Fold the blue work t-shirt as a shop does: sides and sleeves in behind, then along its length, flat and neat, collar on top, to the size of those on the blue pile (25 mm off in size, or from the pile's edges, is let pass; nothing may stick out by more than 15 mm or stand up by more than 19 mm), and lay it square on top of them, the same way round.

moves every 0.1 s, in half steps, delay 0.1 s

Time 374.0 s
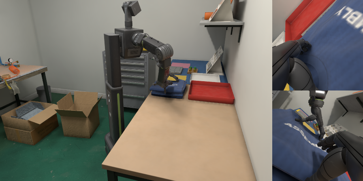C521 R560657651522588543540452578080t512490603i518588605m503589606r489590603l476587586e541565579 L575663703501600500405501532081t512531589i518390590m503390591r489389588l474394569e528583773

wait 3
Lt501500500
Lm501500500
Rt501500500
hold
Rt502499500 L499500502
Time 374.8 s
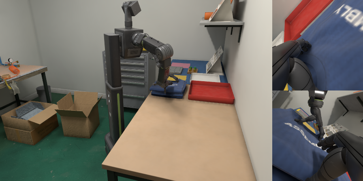C521 R560657652521588542540453578080t512490603i518588605m503589606r489590603l476587586e541565579 L575664703501600500405501532081t513531589i518390590m503389591r489389588l474394569e528584773

Rt503499500 L499504502
hold
Rt502500499 L501504506
L502502508
L502502511m500501500
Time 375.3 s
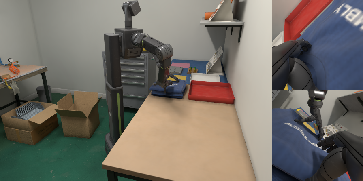C521 R560657651521588542540453579080t513489603i518588605m503589606r489590603l476587586e541565579 L575664703501600500405501532081t513531589i518390590m504389591r489389588l474394569e528584773

L504502512499500497500
Rt501500500 L504502512t499500500m499501500
Rt503499501 L504502512
Rt501500501 L504502512500500500500t497500500
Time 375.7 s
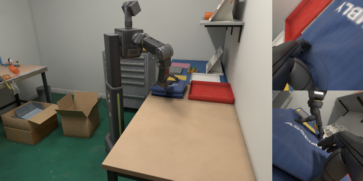C521 R560657651522588542540453578080t512490602i518588605m503589606r489590603l476587586e541565579 L576664704502600500405502532081t515532589i518390590m504389590r489389588l474394569e528584774

Rt502500500 L505502515
Rt503500500 L505502515t496499500m499500500
Lt496499500i499500500m498500501
Rt503500500 L502502508
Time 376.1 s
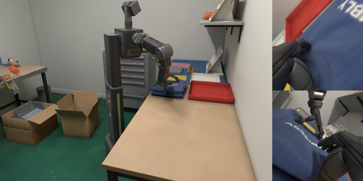C521 R560657651521588542540453579080t513489603i518588605m503589606r489590603l476587586e541565579 L577664706501600499405501532081t514532588i518390590m504390590r489389588l474394569e527584774

hold
Lt496499501
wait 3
Lm500501500
hold
hold
Rt503501500
Li500501501
Rt503502500
Lt498499502
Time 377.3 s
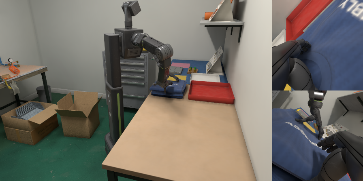C521 R560657651521588542540453579080t513490603i518588605m503589606r489590603l476587586e541565579 L577664707501600500405501532081t512531588i517390590m503389590r489389588l474394569e527584775

Rt503503501
Rt503504501 Li501500500
Rt503505502
Rt503506502 Lm500500501
Lt497500500
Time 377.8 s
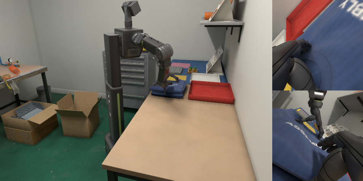C521 R560657651521588542540453579080t514491603i518588605m503589606r489590603l476587586e541565579 L577664707501600500405501531081t513531590i518390590m503389590r489389588l474394569e527584775

Rt503504501
Rt503503500 Li500501500
hold
Rt502502500 Lt498499500
Rt502501500
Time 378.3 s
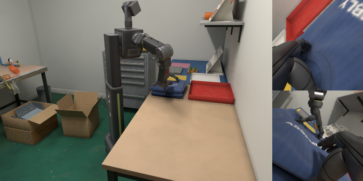C521 R560657651521588542540453579080t515493603i518588605m503589606r489590603l476587586e541565579 L577664707501600500405501531081t513532589i518390589m503389591r489389588l474394569e527584775

Lm499500500
Li499500500
hold
Rt501501500
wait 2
L499506504
Rt500501500 L499510504m500501500
L499512504
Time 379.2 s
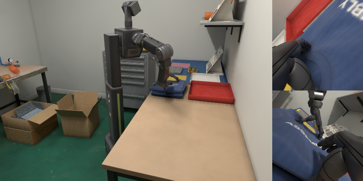C521 R560657651521588542540453578080t515494603i518588605m503589606r489590603l476587586e541565579 L577664707501600500405501532081t513531589i517390589m503389591r489389588l474394569e527584775

L499512504
L500512507i500500501
L501510510
L501510513t497499501i500500501
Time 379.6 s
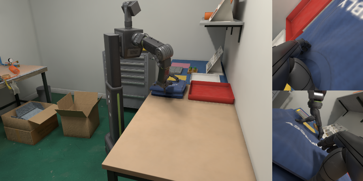C521 R560657651522588542540452578080t515495603i518588605m503589606r489590603l476587586e541565579 L577665707501600500405501532081t513532588i518390589m504389590r489389588l474394569e527584775

Rt499499501 L503510514
Rt499499500 L503510517
L503510517m498501501r500500499e490514508
L503510517t494498502i499501501e486518510
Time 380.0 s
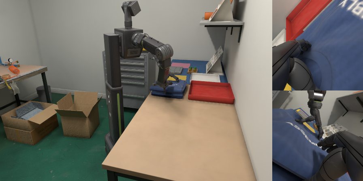C521 R559657651522588543540452578080t515496604i518588605m503589606r489590603l476587586e541565579 L577665708501600500405501532081t516532588i518389590m505389590r490389588l474394569e527584775

L503510517t492498502i499502501e486518510
Rt498498500 L503510517t491498502m497502502
L503510517t490498502r500500501
Li499502501
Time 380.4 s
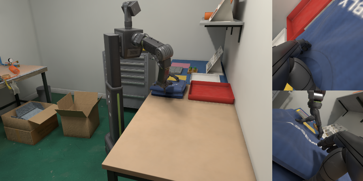C521 R559657651522588543540452578080t515496603i518588605m503589606r489590603l476587586e541565579 L578665709501600499405501532081t516532588i518389589m505389590r490389587l474394569e526585777

Lt490497502
Lt490497502m496503502
R501504503 Lt489497502
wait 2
Lt490497502
Rt497498500
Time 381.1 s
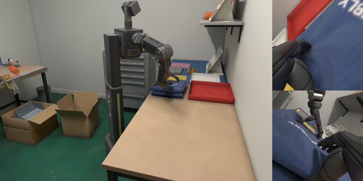C521 R559657651522588543540452578080t515496604i518588605m503589606r489590603l476587586e541565579 L578665710501600500405501531081t513531589i518390590m504389590r490389588l474394569e525585777

Lt490497502m497504502
Lt490497502
Rt497498499
hold
hold
Lm497504502
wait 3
Lt491497502m497504503
Rt496498500 Li500501500
hold
hold
Rt496498499
hold
Lt492497502m497505502
hold
Li501500501
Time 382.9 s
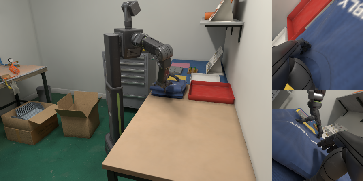C521 R559658651522588543540452578079t513497603i518588605m503589606r489590603l476587586e541565579 L578665710501600500405501531081t512531589i517391589m503389590r490389588l474394569e525585777

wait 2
Li501500500m498505503
Rt499498500
hold
Li501499500
Rt500497500
Rt501497500
Lt493497503
Rt501497499
hold
Rt502497499
hold
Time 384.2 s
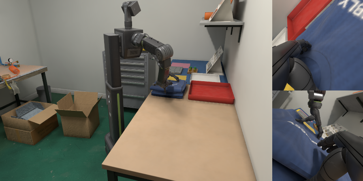C521 R559657651522588543540452578079t512497603i518588605m503589606r489590603l476587586e541565579 L578665710501600500405501531081t512531589i518390590m503389591r490389588l474394569e526585777

Lt493497502
Rt502497500
Li500500499m499506503
Rt503497500
hold
Lt493497502m499505504
hold
hold
hold
Lt494497502m499506503
Rt503497500
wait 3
Rt503496499 L499512509
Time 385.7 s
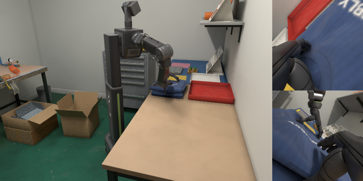C521 R560657651522588543540452578078t513497604i518588605m503589606r489590603l476587586e541565579 L578665710501600500405501531081t512531588i518390589m503389591r490389588l474394569e525585777

R499504502 L501510513m499505502
R497506501 L503510514
L503510517
Re497508501 L503510517i500500501
R497506501 L503510517t493496503
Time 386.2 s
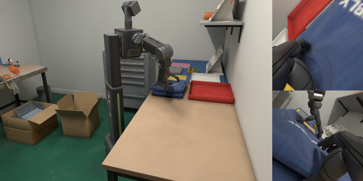C521 R560658651522588543540452578078t514498604i518588605m503589606r489590603l476587586e541565579 L579665711501600500405501531081t513532588i518390589m505390591r490389588l474394569e525585778

L503510517m497504503
L503510517i499500500m496504503
L505510518
L505510518
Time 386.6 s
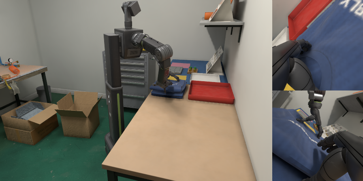C521 R559658651522588543540452578077t514499604i518588605m503589606r489590603l476587586e540566579 L579665712501600500405501531081t513531588i518390590m505390591r490389588l474394569e525585778

L504512519t492496503
L504512519m496503502
Rt502495499
Li500501500m495503502
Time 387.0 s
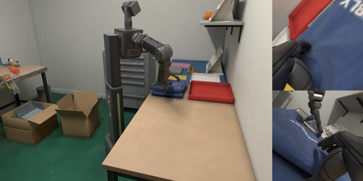C521 R559658651522588543540452578077t514499604i518588605m503589606r489590603l476587586e540566579 L580665713501600499405501532081t513531589i517390590m504390591r490389588l474394569e525584779

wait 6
Lt491496503m495503502
Li500499500
hold
Li501500500
hold
hold
Lm496503501
hold
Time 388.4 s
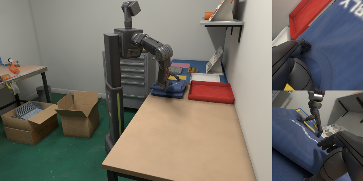C521 R559658651522588543540452578076t514500604i518588605m503589606r489590603l476587586e540566579 L580665714501600500405501531081t513531589i518390589m503389590r490389588l474394569e525584779

hold
hold
Lm497503502
hold
Lt491495503
Li500500501
hold
Lm498503503
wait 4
Li500501500
Lt493495504m498503502
hold
hold
Li499500500
hold
hold
Lt494496504
hold
Lt494496503m498503501
hold
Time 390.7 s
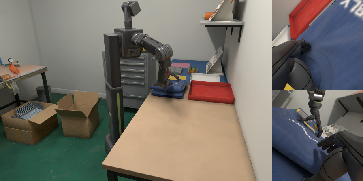C521 R559658651522588543540452578076t515500604i518588605m503589606r489590603l476587586e540566579 L580665714501600500405501531081t513531590i517390590m503389591r490389588l474394569e525584779

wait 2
Li500501500m498503502
hold
Li501500500
L500510507
L500508507m498503503
L500502507
L499494504
R499502502 L499486504
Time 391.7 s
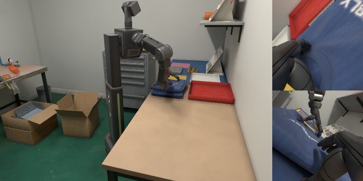C521 R559658651522588543540452578076t515500604i518588605m503589606r489590603l476587586e540566579 L580665714501600500405501531081t512531589i518390589m503389591r490389588l474394569e525584779

L498478503
L496468502t497497501
L494462501t500499500i499500500m500500499
L494456501t504502498m502498498e503470514
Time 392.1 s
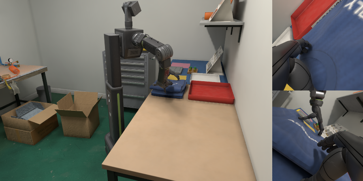C521 R560658651522588543540452578077t516499604i518588605m503589606r489590603l476587586e540566579 L580661715501600500405501531081t507528591i518390589m502392593r490389588l474394569e525582781

L493452507t505503498e503464517
L488448521t504503498m501498499e499454528
Rt500495500 L484444539e487454542
L479440561t501501499e474448557
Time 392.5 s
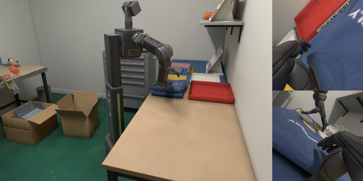C521 R560658651522588543540452578077t516499604i518588605m503589606r489590603l476587586e540566579 L579653716502600500405502532081t512530589i517390589m503390591r490389588l474394569e525577784

L475440574501500503500e464444565
Rt499495499 L474444579e460442565
L474452579
L476460573
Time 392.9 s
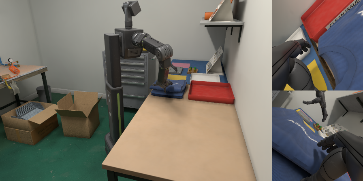C521 R560658651522588543540452578077t515499604i518588605m503589606r489590603l476587586e540566579 L575644728501600500405501531081t512531589i517390589m503390591r490389588l474394569e520568794

L477466568
L477472564
Rt499495499 L478476559
L480480556
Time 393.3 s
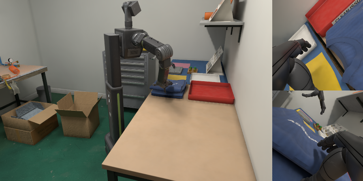C521 R560658651522588543540452578077t515499604i518588605m503589606r489590603l476587586e540566579 L572638739501600500405501532081t512531589i517390589m503390591r490389588l474394569e512562802

L481484550e466472526
L483488544
L486492536
L489496524
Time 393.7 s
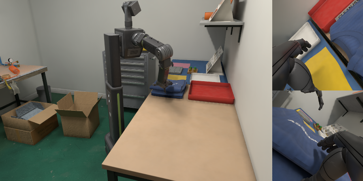C521 R560658651522588543540452578077t515499604i518588605m503589606r489590603l476587586e540566579 L569636747501600500405501532081t512531589i517390589m503390591r490389588l474394569e506558807

hold
hold
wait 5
Rt498495500
hold
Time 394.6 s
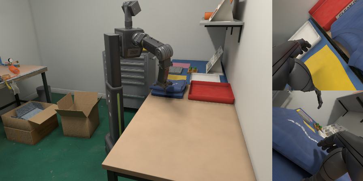C521 R560658651522588543540452578077t515499604i518588605m503589606r489590603l476587586e540566579 L568635750501600500405501532081t512531589i517390589m503390591r490389588l474394569e503557809

Rt498495499
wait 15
Rt498495499
hold
hold
hold
hold
hold
hold
hold
hold
hold
Rt497495500
hold
Rt497495499
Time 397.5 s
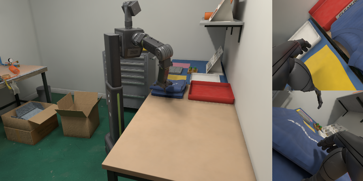C521 R560658651522588543540452578077t515499604i518588605m503589606r489590603l476587586e540566579 L568635750501600500405501532081t512531589i517390589m503390591r490389588l474394569e503557809

hold
hold
hold
hold
hold
hold
hold
hold
hold
hold
hold
hold
hold
hold
hold
Rt497496499
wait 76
Rt498495500
hold
hold
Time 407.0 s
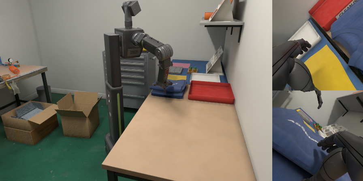C521 R559658651522588543540452578077t514499604i518588605m503589606r489590603l476587586e540566579 L568635750501600500405501532081t512531589i517390589m503390591r490389588l474394569e503557809

Rt498495499
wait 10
R497494501t498499501i500498501m501496500r500496500l501497502
R497484501i500497501m501497500r500497500l500498501
R498470499t499497501i500495501m500496500r500496499l500497502
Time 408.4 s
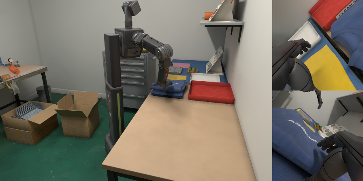C521 R559657651522588543540452578076t513499605i518587605m503587606r489588603l476586587e540565579 L568635750500600500405501532081t512531589i517390589m503390591r490389588l474394569e503557809

R498462499t500501500m500496500r500496499l500498501
R497456501i500497500m500496500r500496500
R499456502i500497499m500496499r500495500l501496502
R499460502t500502500i500497500m500496500r500494500l500494503
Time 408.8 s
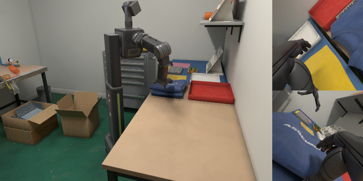C521 R559651651522588543540452578070t513499605i518582606m503583605r489583602l476583588e537562576 L568635749500600500405500532081t512531589i517390589m503390591r490389588l474394569e503557809

R499466502t500502500i500496500m500495500l500498501
R497478501t500502499i500496500m500495500r500496500l500497501
R497488501t500502500
Rt499500500i499500500m500499500
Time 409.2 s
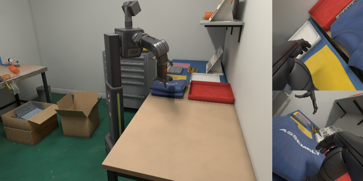C521 R560646651522588543540452578063t513501605i518577606m504577605r489577602l477578591e533558574 L568635749500600500405500532081t512531589i517390589m503390591r490389588l474394569e503557809

Rt500509500i500496500m500497500
Rt500502500i500499500m500499500
Rt501509500i500495500m500497500
Rt500497500i500502500m500501500 B496499497
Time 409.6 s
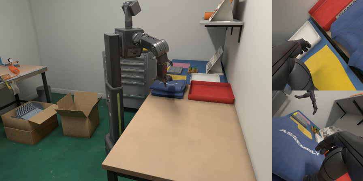C521 R560646651522588543540452578056t513506605i518574606m504575605r489576602l477575592e532557574 L568635749500600500405500532081t512531589i517390589m503390591r490389588l474394569e503557809

Ri500502500 B485495489
B469491479
B456487470
L489492491 B449485465
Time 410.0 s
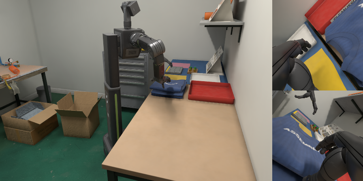C521 R552646643523588542543452577059t512504605i518576606m504576605r489576602l477575592e524557568 L565636741500600499406500535081t512531589i517390589m503390591r490389588l474394569e502557804

B450485466
B458488472
B472492481
hold
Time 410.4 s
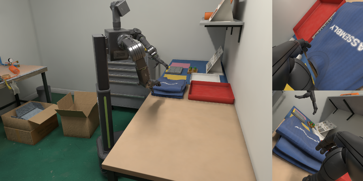C521 R530646621528587540549451572059t512504605i518576606m504576605r489576602l477575592e496557551 L551635717501600500410501544081t512531589i517390589m503390591r490389588l474394569e496557787

L508506510
hold
hold
hold
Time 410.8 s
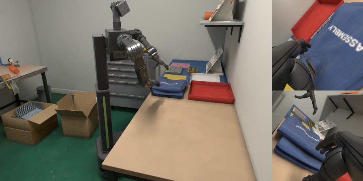C521 R530646622527588539550452572059t512504605i518576606m504576605r489576602l477575592e492558549 L553636718500600500410500544081t512531589i517390589m503390591r490389588l474394569e496557785

hold
hold
hold
hold
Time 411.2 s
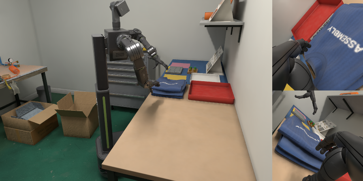C521 R529646621528588540550452572059t512504605i518576606m504576605r489576602l477575592e492557548 L551635717501600500410501544081t512531589i517390589m503390591r490389588l474394569e496557785

hold
hold
hold
hold
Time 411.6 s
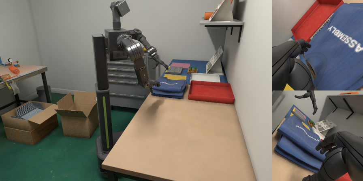C521 R530646621528588540550452572059t512504605i518576606m504576605r489576602l477575592e492557548 L552635717500600500410500544081t512531589i517390589m503390591r490389588l474394569e496557785

R502504508499496502500
R506512523495490508500
R515524546489482517500
R524532566484474525500
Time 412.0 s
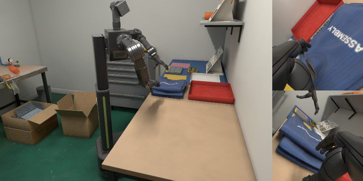C521 R530648623524589539549454574059t512504605i518576606m504576605r489576602l477575592e493558549 L552635717500600500410501544081t512531589i517390589m503390591r490389588l474394569e496557785

R534536582474468528500
R544534589465464532500
R555524591454466530500
R564508585445470526500e609534567
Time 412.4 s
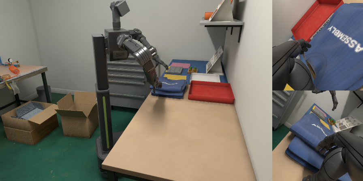C521 R535654636503596528541473587059t512504605i518576606m504576605r489576602l477575592e504565553 L552635717500600500410500544081t512531589i517390589m503390591r490389588l474394569e496557785

R569490574440478518500e606524575
R572474562440486508500
R567464551446494503500
R556460539453498498500
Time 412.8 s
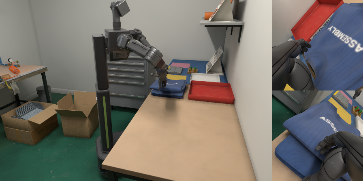C521 R546653647490599496530507595059t512504605i518576606m504576605r489576602l477575592e521570565 L552635717500600500410500544081t512531589i517390589m503390591r490389588l474394569e496557785

R539466528466502497500
R523476515479502496500
hold
hold
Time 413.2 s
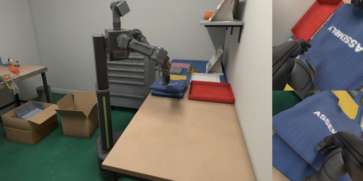C521 R553648651492597477531524592059t512504605i518576606m504576605r489576602l477575592e531569573 L552635717500600500410501544081t512531589i517390589m503390591r490389588l474394569e496557785

R499498502
hold
hold
R497504501i500499500m500498500r500498500l499501500
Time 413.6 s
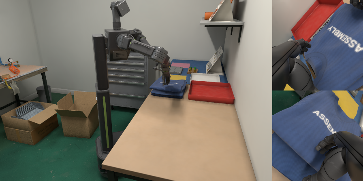C521 R553648651492597477531525592059t512504605i518576606m504576605r489576602l477575592e532569574 L552635717500600500410501544081t512531589i517390589m503390591r490389588l474394569e496557785

R498510499t500502500m500499500r500495500l500498500
R500516500500502500500t501510500i500495500m500497500l500498500
R500522500t500503500i500496500m500496500r500496500l500496500
R500524500500504500500t500502499i500496499m500495500r500496500l500497500
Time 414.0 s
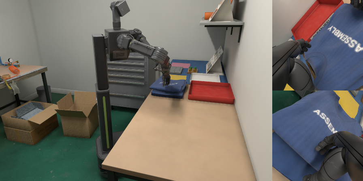C521 R553650651492597477531525592052t513508605i518573606m504574605r489572602l477573592e532570574 L552635717500600500410501544081t512531589i517390589m503390591r490389588l474394569e496557785

R501524498t500502499i500496499m500495500r500495500l500496500
R501522498t500503500i500495500m500495500l500497500
R500518500500502500500i500498500m500499500
Rt500509499i500495500m500498499
